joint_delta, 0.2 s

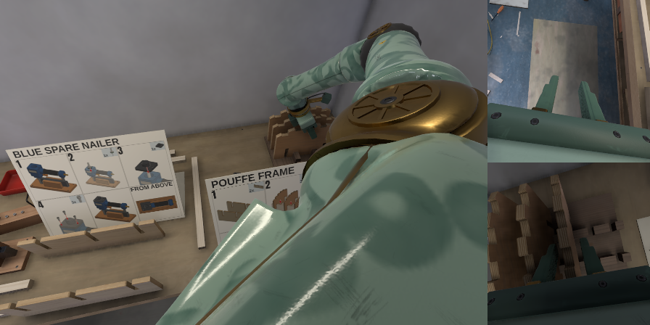R joints 55 80 -99 72 94 -77 -20, 210 -707 135, -34 -34 -87, -71 70 0, 36. L joints 35 77 -80 121 35 -76 -51, 340 410 172, 47 33 -82, 58 -81 0, 33. Torso joints 510. Base. Head -54 52. Camera 52 -87 722, 37 -49 -79, -81 -58 -2

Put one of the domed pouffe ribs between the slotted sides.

R499501500500500500499500 B500500500
